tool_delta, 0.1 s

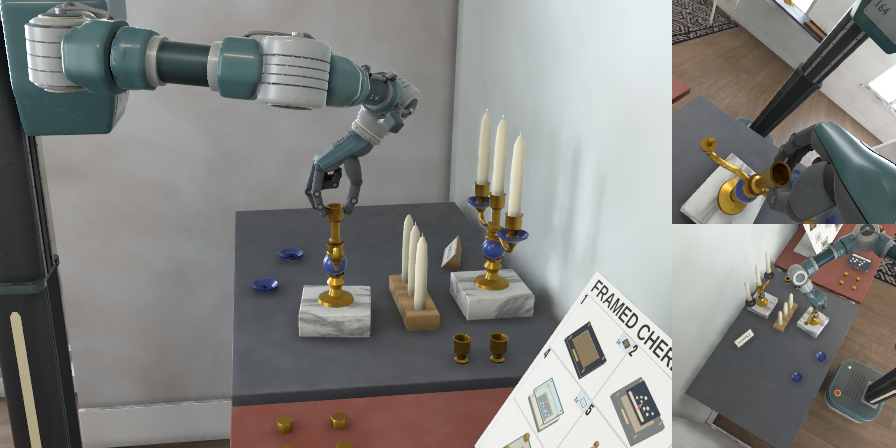R -3 446 1306, -1 100 -2, -99 -1 -11, 28, tips 15 25 125, 24 69 126, 6 68 126, -10 40 66, -21 39 59. Base. Camera 671, 0 34 94, 100 1 0

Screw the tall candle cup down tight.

R502500500500500500483t500505500i500499500m500495500r500500500l500500500 B500500500
